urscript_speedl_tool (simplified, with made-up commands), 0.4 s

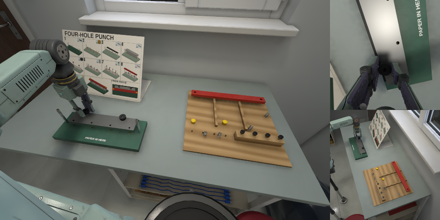R -330 433 407, 0 100 0, -43 0 -90, 26. Base. Camera 505, 0 73 69, 100 0 0

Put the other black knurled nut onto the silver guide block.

speedl(in_tool([0.000, 0.001, 0.007, 0.00, 0.00, 0.00]), a=5)
rq_move(217)
set_base([0.000, 0.000, 0.000])
